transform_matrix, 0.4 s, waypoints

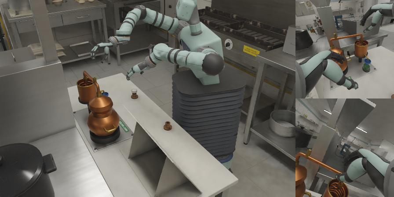R 662 117 360, 40 49 -77, 85 11 51, 34, tips 12 16 105, 18 62 105, 3 62 105. L 481 208 292, 21 -54 -81, -92 -39 3, 70, tips 12 2 105, 18 -81 106, 3 -80 105. Base. Camera 596 1429 927, -12 -83 -54, -99 17 -3
right matrix: -0.337 0.854 0.396 0.662 0.863 0.111 0.494 0.117 0.378 0.508 -0.774 0.360; gripper: 0.034; thumb: 0.012 0.016 0.105; index: 0.018 0.062 0.105; middle: 0.003 0.062 0.105
left matrix: 0.334 -0.920 0.205 0.481 -0.742 -0.391 -0.544 0.208 0.581 0.030 -0.814 0.292; gripper: 0.070; thumb: 0.012 0.002 0.105; index: 0.018 -0.081 0.106; middle: 0.003 -0.080 0.105
base: 0.000 0.000 0.000

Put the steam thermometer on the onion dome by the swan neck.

right matrix: -0.173 0.945 0.276 0.600 0.837 -0.007 0.548 -0.012 0.520 0.326 -0.790 0.368; gripper: 0.033; index: 0.018 0.063 0.105
left matrix: 0.529 -0.802 0.276 0.464 -0.690 -0.596 -0.411 0.095 0.495 0.027 -0.869 0.203; gripper: 0.069; thumb: 0.012 0.001 0.105; middle: 0.004 -0.080 0.105
